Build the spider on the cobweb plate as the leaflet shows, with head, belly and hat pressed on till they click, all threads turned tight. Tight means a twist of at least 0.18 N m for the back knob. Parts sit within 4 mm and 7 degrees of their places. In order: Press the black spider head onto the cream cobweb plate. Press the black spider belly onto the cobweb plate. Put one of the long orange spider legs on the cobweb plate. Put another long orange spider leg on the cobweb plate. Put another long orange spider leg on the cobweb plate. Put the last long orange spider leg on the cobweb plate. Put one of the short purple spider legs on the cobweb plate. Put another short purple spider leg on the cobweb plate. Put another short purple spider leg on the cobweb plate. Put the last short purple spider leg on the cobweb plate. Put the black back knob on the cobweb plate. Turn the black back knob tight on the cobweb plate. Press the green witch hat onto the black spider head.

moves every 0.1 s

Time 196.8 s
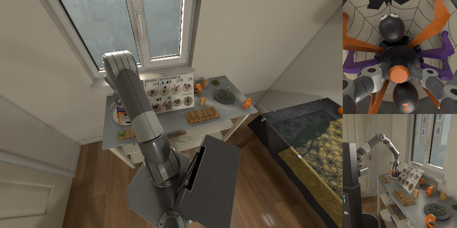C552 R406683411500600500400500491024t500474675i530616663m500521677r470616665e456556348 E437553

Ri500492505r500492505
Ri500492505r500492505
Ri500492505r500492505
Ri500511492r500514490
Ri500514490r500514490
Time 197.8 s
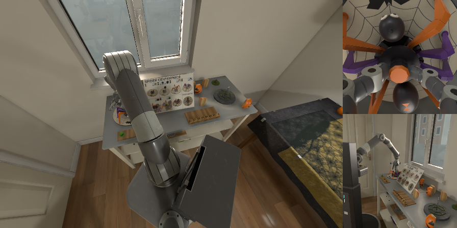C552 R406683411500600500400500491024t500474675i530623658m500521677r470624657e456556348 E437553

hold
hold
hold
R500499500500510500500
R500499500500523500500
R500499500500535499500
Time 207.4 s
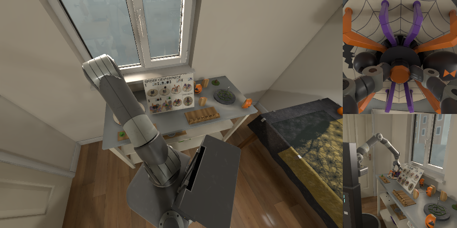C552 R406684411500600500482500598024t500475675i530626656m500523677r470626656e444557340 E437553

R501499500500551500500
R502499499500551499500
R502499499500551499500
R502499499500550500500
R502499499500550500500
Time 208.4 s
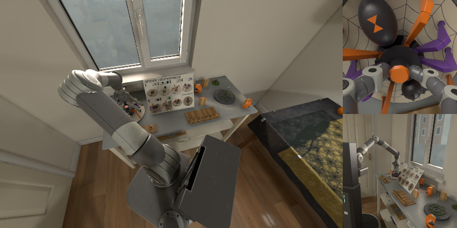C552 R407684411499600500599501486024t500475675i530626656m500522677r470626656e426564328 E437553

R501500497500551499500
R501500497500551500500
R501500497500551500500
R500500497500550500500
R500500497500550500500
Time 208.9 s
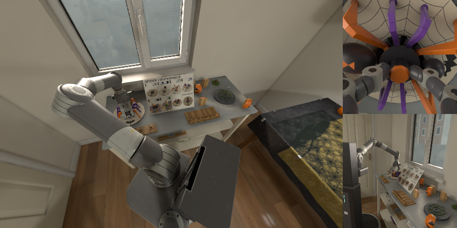C552 R407684411500600501533501406024t500474676i530626656m500522677r470626656e416573321 E437553

R500500498499549500500
R500500498499540500500
R500500498500528500500e490515493
R500500498500514500500
R500499498500504500500
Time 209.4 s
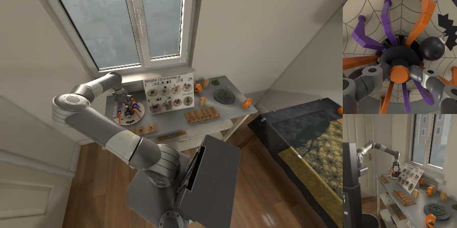C552 R407683411500600500478500402024t500474676i530626656m500522677r470626656e411580317 E437553

hold
hold
Rt500513496m500481493e497504499
R500500498499498500500t500501500m500499500
R500500498500497500500t500499500m500501500e497505498
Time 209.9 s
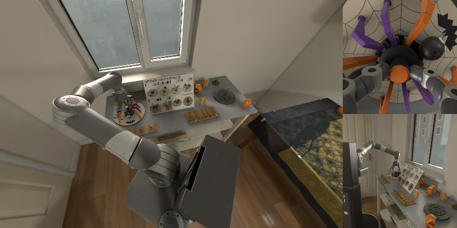C552 R407684411500600500478500402026t500473676i530626656m500523677r470626656e410582317 E437553

R500500498500495500500t500498500m500503500e496507497
R500500499500487500500t500497499m500503499
R500501499500477500500t500496499m500505500
R501500500500464500500i500499501m500505500r500499501
R501500500500454499500t500497500m500504501e515478510
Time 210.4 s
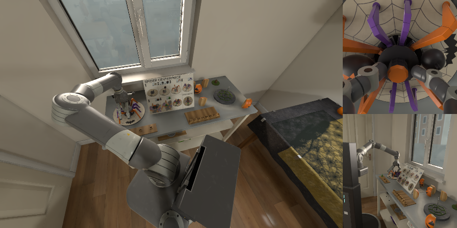C552 R407684410500600500524500403037t500468676i530625656m500528677r470626656e411579318 E437553

R500500500500451499500
R501499501500450500500t500499500
R500499500499450500500
R500499500499450500500
R500500500500450500500t500501500
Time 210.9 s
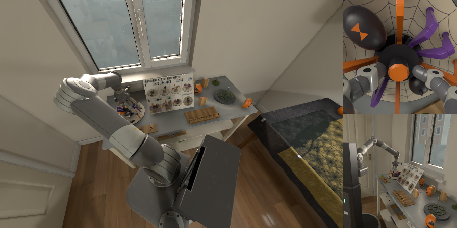C552 R407683410500600500594500467040t500467676i530625657m500530678r470625657e420569324 E437553

R501500500500451501500
R500499500500451501500
R500499501500450500500
R500500500500450500500
R500500500500451500500
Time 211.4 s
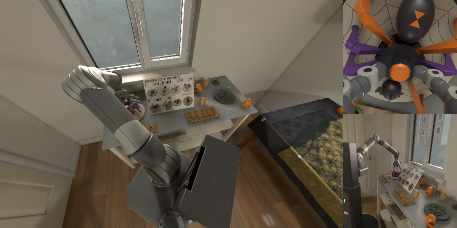C552 R407684411500600500580500560039t500468676i530625657m500530678r470625657e430562330 E437553

R500500500500451500500
R499499500500450500500
R500500500500450500500
R500500500499451500500
R500500500499451500500
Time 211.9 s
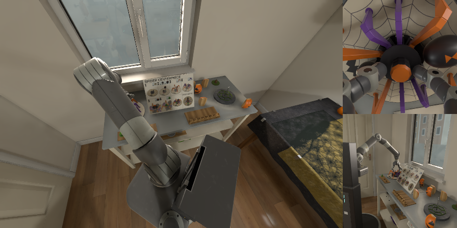C552 R407684411500600500495500600039t500468676i530625657m500530678r470625657e438558336 E437553

R500500500500450500500
R500499500500450500500
R500499500500452500500
R500500500500462500500
R500500500500473500500
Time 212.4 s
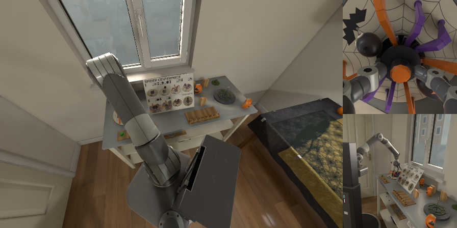C552 R406683411500600501421500562039t500468676i530625657m500530678r470625657e446556341 E437553

R499500499499486500500
R500500500499496500500
hold
R500500500
Rt500504500m500496500
Rt500511500m500490500
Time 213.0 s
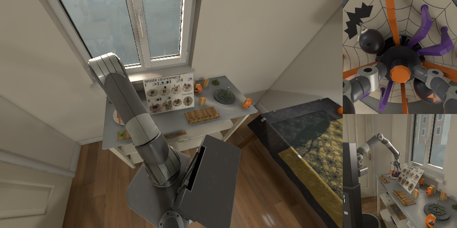C552 R406683411500600500417500555038t500468676i530625657m500529678r470625657e447556342 E437553

Rt500506499i500498502m500491498r500498501
Rt500502500i500500501m500498500r500499500
Rt500505498i500499501m500491497
Rt500515495i500495504m500476491r500495504
Rt500524491i500492506m500464484
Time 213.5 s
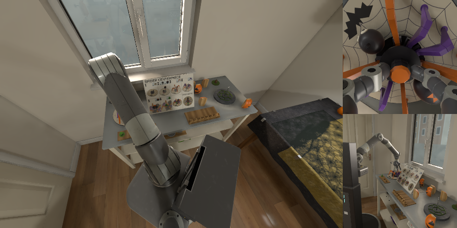C552 R406683411500600500417500555027t500474675i530622660m500524678r470623658e447556342 E437553

Rt500524490i500492507m500462482r500492506
Rt500524490i500494504r500492506
Rt500524490i500496503r500492506
Ri500496503r500492505
Ri500494504r500492505
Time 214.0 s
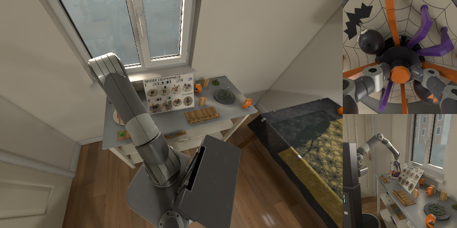C552 R406684411500600500417500555025t500475675i530611668m500523677r470611667e447556342 E437553

Ri500498502r500492505
Ri500505496r500506497
Ri500508494r500514490
Ri500506496r500514490
Rr500513490
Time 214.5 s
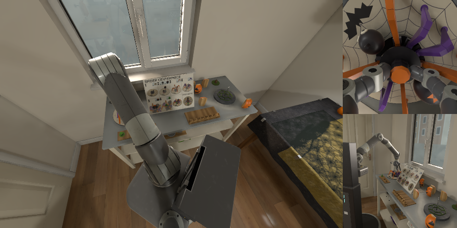C552 R406684411500600500417500555025t500475675i530610669m500523677r470617663e447556342 E437553

Ri500506496r500507494
Ri500506495r500505495
Ri500506495
hold
hold
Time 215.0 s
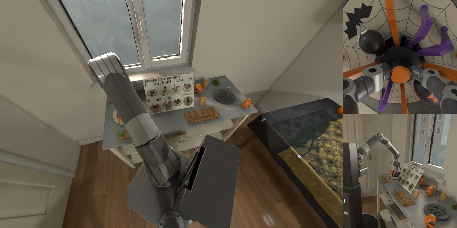C552 R406684411500600500417500555025t500475675i530617664m500523677r470625655e447556342 E437553

hold
R501499500500511500500
R501499500500523500500
R501499500500534500500
R501500500500544500500
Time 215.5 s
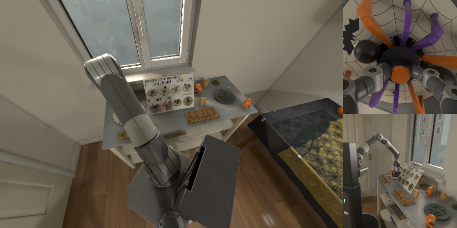C552 R406684411500600500446500584025t500475675i530617663m500523677r470626655e445556340 E437553

R501500500500548500500
R501499500500549499500
R502499499500549499500
R502500499500548500500
R502500499500548500500
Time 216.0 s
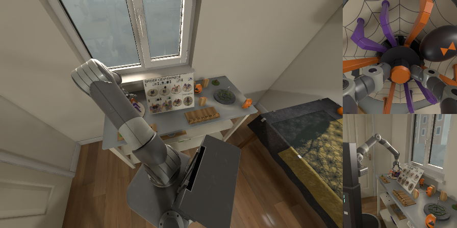C552 R406684411500600500535500593025t500475675i530617663m500523677r470626655e437559335 E437553

R502500499500549500500
R502500498500549500500
R502500498500548500500
R502500498499548499500
R502500497499549500500
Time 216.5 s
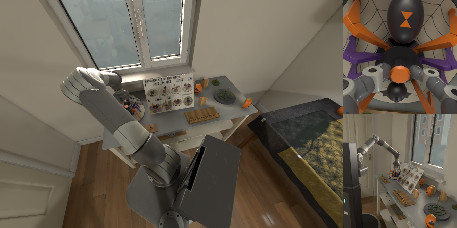C552 R407684411500600500596500527025t500475675i530618663m500523677r470626655e428563329 E437553

R501500497500549500500
R501500497500546500500
R501500497499538500500
R501500497499527500500
R500499497500514500500
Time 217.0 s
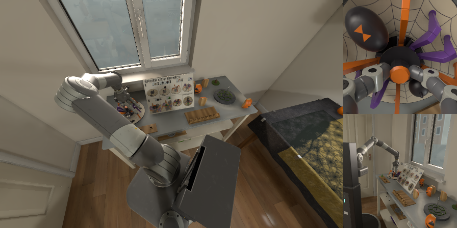C552 R407684411500600500591500458025t500475675i530618663m500523677r470626655e421568325 E437553

R500499497500505500500
hold
hold
Ri500505495r500499502
hold
Rr500500501
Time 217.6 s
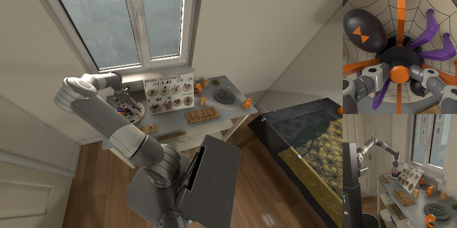C552 R407684411500600501590500456025t500475675i530618663m500523677r470626656e421568324 E437553

hold
Rr500501499
Rr500502498
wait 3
R500500497499509500500
R500500497499517500500
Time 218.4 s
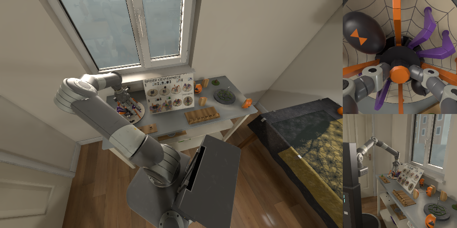C552 R407684411500600500586500448025t500475675i530617663m500523677r470625656e420569324 E437553

R500500497500520500500
R500499497500520500500
R500499497500513500500
hold
hold
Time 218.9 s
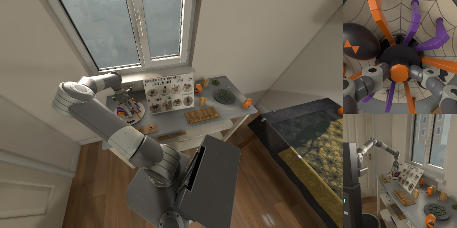C552 R407684411500600501573500431024t500475675i530617663m500522677r470625656e418571322 E437553

Ri500505496
Ri500509492
hold
Ri500503497
hold
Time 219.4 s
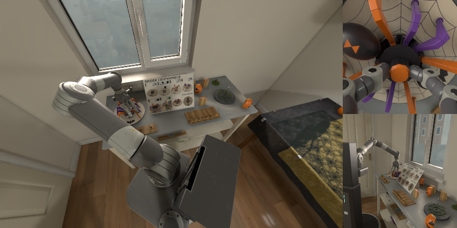C552 R407684411500600501573500431024t500475675i530622660m500522677r470625656e418571322 E437553

Ri500499500
hold
hold
hold
R501500499500511500500
R501500499500522500500
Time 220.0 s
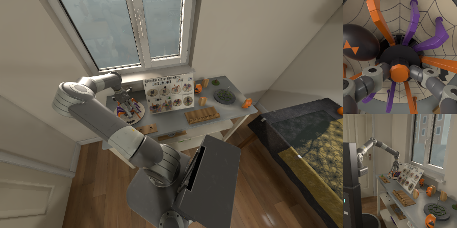C552 R407684411500600500569500427024t500475675i530617663m500522677r470625656e417572322 E437553

R500500498500533501500i500507494
R500500498500541501500i500510491
R501500499500536500500i500507494
R501500499499527500500i500503498
R501500499500515500500
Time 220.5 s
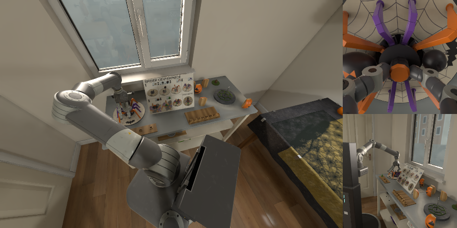C552 R406684411500600500516500401024t500475675i530623659m500522677r470625656e412578319 E437553

R501500498500506500500
hold
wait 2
Rt500514495i500498502m500479492r500501499
Rt500501500i500499500m500498500r500501500
Rt500499500i500499500m500501500
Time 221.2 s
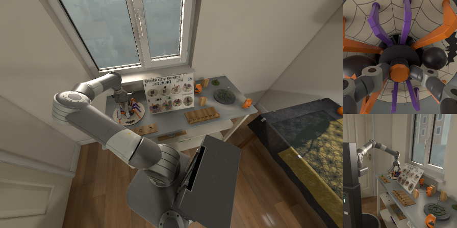C552 R406684411500600500512500401025t500474675i530622660m500522678r470625657e412578318 E437553

R501500499t500498500i500501499m500503500
Rt500497500m500503500
Rt500496500m500506500
Rt500495500i500501499r500499501
Rm500504500
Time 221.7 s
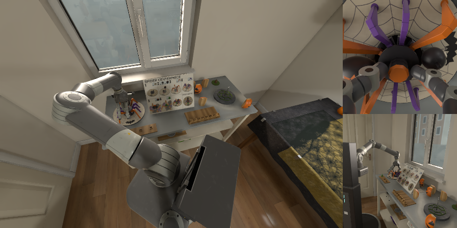C552 R407684410500600500511500401036t500469676i530623658m500528678r470626656e412578319 E437553

Rt500499500i500502499
hold
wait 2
R500495500
R500488499500499500500
R500481495500496500500
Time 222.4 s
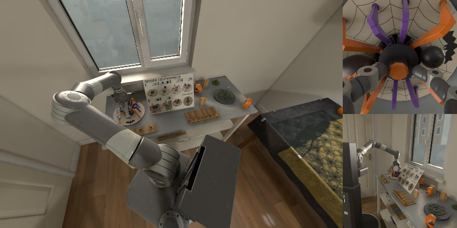C552 R407681410500600500511500401039t500467676i530625657m500530678r470625657e412577318 E437553

R500476491500492500500
R500477482500484500500
R499481472500475499500
R499486463500467498500
R498490457499463498500
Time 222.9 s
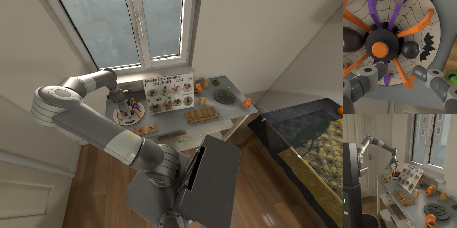C552 R406671400500600501542501409039t500467676i530625657m500530678r470625657e417562307 E437553

R498497455499461499500
R498504455499460499500
R498511455499460498500
R498517457499462498500
R499520461498466498500
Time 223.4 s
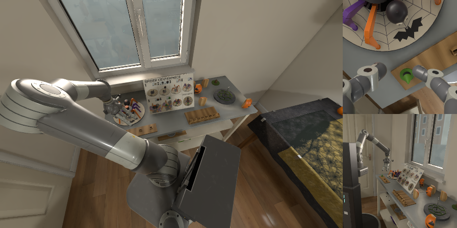C552 R405673375502600501593498464039t500467676i530625657m500530678r470625657e426548294 E437553

R499521466498470499500
R499521472499475499500
R499519477499480499500
R499516482499484500500
R500513487500488500500
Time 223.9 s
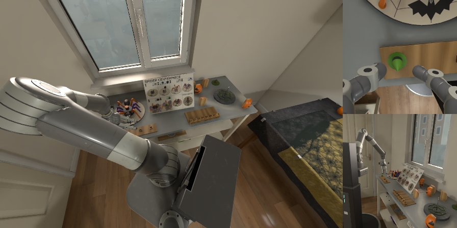C552 R405685358504600501598496517039t500467676i530625657m500530678r470625657e428546293 E437553

R501509491500492500500
R500506494500496500500
R500503498500499500500
hold
hold
hold
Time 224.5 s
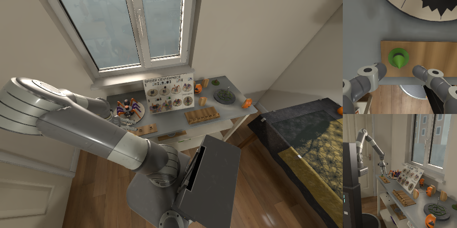C552 R405688355504600501597496525039t500467676i530625657m500530678r470625657e427546292 E437553

R500502501
R500505501
R501508501
R501510501500499500500
R501511501
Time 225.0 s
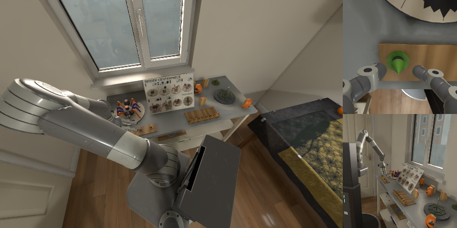C552 R405692356504600501597496526039t500467676i530625657m500530678r470625657e426548294 E437553

R500510500
R500509500
R500508500
R500505500
R500503500
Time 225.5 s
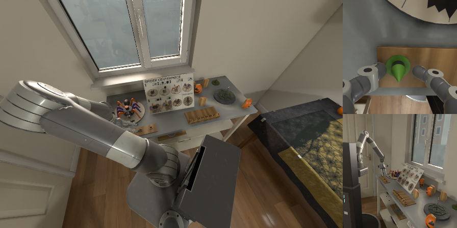C552 R405696356504600501597496526039t500467676i530625657m500530678r470625657e423550296 E437553

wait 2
R500500500
hold
Rt500504500m500496500
Rt500505500
Rt500505500m500496500
Rt500505500m500496500
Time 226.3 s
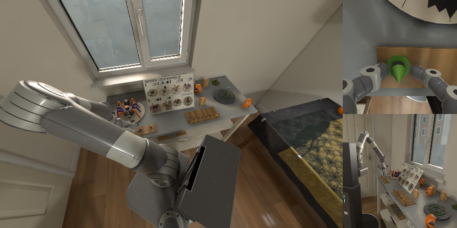C552 R405697356504600501597496526031t500472676i530625657m500526678r470625657e423551296 E437553

Rt500505500m500496500
Rt500505500m500496500
Rt500505500m500496500
Rt500505500m500496500
Rt500505500m500495500
Rt500505498i500499501m500493497
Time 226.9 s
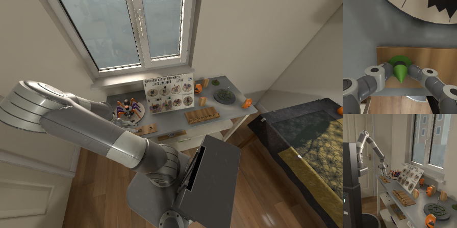C552 R405697356504600501597496526021t500477676i530625657m500522678r470625657e423551296 E437553

Rt500514494i500494505m500478491r500496503
Rt500522490i500493506m500466483r500493506
Rt500524488i500492506m500464481r500493506
Rt500524489i500492506m500463481r500492506
Ri500492506r500492506
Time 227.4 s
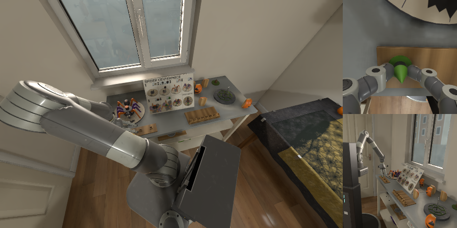C552 R405697356504600501597496526017t500480675i530616664m500520677r470617663e423551296 E437553

Ri500492505r500492506
Ri500492505r500492505
R500499500i500492505r500492505
R500495500i500492505r500493504
R500489501i500492505r500493504
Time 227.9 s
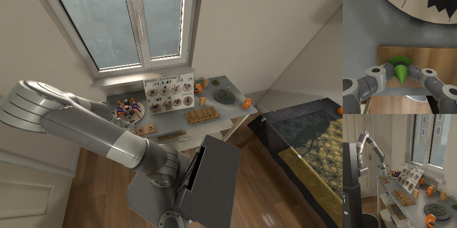C552 R405696356504600501597496526017t500480675i530604672m500520677r470605671e424550296 E437553

R501482504499495500500
R501476509499489500500i500496502r500495503
R502471516500482500500
R503469521499475500500
R505470526499469500500
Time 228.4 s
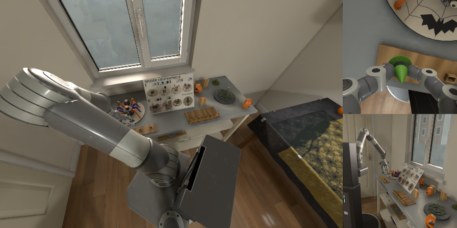C552 R406682363503600501586497551017t500480675i530597676m500520677r470599675e432543298 E437553

R505472531499464501500i500498500
R505478533499462501500
R505485534500461500500
R505491533500462500500
R505494532500464500500
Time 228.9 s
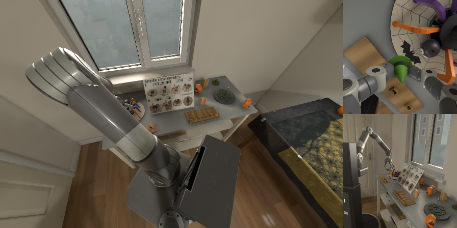C552 R409671380501600502530498595017t500480675i530595676m500520677r470599675e442539311 E437553

R505497530501466500500
R504500526501470501500
R503502522501475501500
R503505518501480500500
R502511512501486500500
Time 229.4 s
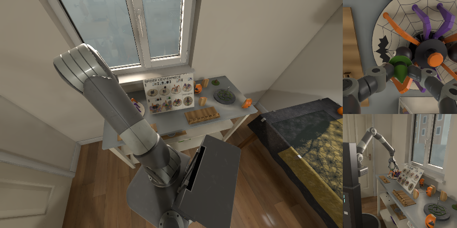C552 R411672394499600503476497597017t500480675i530595676m500520677r470599675e446542322 E437553

R501514507500492500500
R501512502500497500500
R500508500
R500504499
hold
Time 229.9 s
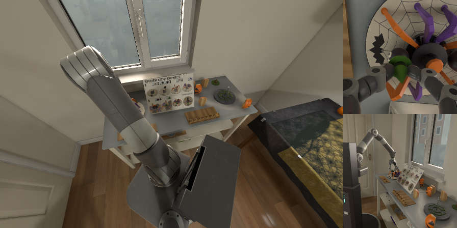C552 R411677396499600504469496595017t500480675i530595676m500520677r470599675e445545325 E437553

hold
hold
R500501500501499500500
R500503499502499500500
R499504499
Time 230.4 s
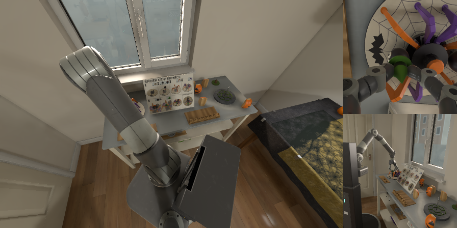C552 R411678396499600505468495595017t500480675i530595676m500520677r470599675e445544325 E437553

R499503500501500500500
R500503500
R501503500
R500503500
R500504500
